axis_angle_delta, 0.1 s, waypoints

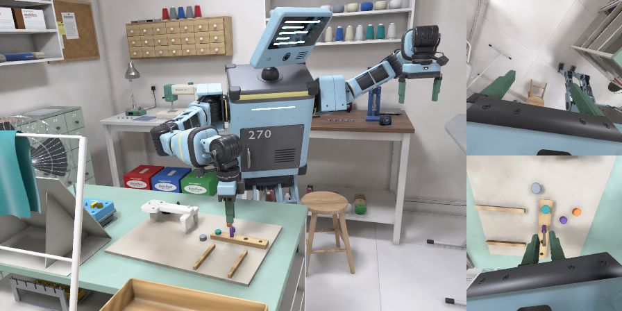R 588 -210 969, -1 0 -100, -99 17 1, 20. L 315 485 1226, 0 0 -100, 0 -100 0, 110. Base. Camera 1521 -241 1460, -95 5 -31, 7 100 -5

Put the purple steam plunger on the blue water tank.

right position: 0.0 0.0 -2.1; rotation: -0.50 -0.35 -0.79 0.6
left position: 0.0 0.0 0.0; rotation: 0.74 0.66 -0.12 0.1
base: 0.0 0.0 0.0
